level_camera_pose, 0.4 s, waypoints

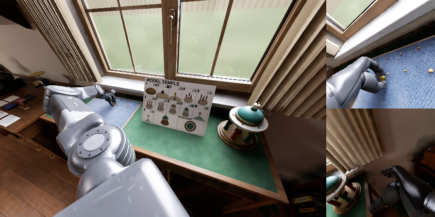R 606 384 115, -47 60 65, 83 4 56, 96, tips 15 -12 123, 21 106 124, 4 106 125, -13 107 122, -28 104 102. L -436 560 678, 0 100 0, 4 0 -100, 15, tips 15 -31 125, 24 -60 126, 6 -61 125, -10 -40 66, -21 -39 59. Base. Head 54 41. Camera 583, -3 68 73, 100 5 0
R651596279453560565583504556096t500500500i500500500m500500500r500500500l500500500 L391640420500600500504500400015t500500500i500500500m500500500r500500500l500500500 B500500500 E500500

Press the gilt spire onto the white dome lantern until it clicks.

L391640419500600500504500400000t500493498i499508498m500503499
